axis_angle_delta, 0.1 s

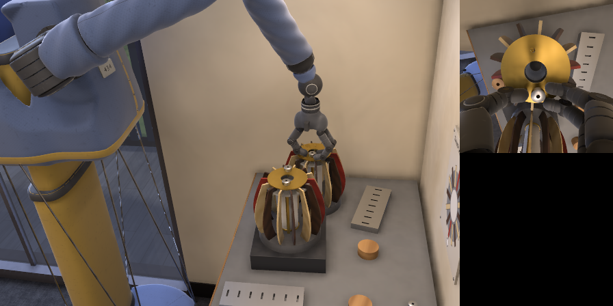R 755 91 217, 0 0 -100, 96 -29 0, 25, tips 0 -25 159, 15 23 160, -15 23 160. Base. Camera 780 -1311 1071, -19 84 -51, 98 16 -10

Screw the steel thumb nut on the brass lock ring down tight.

position: 0.0 0.1 0.0; rotation: 0.05 0.06 -1.00 1.0; gripper: 1.6; thumb: 0.0 0.5 0.0; index: 0.0 -0.5 0.0; middle: 0.0 -0.5 0.0
base: 0.0 0.0 0.0
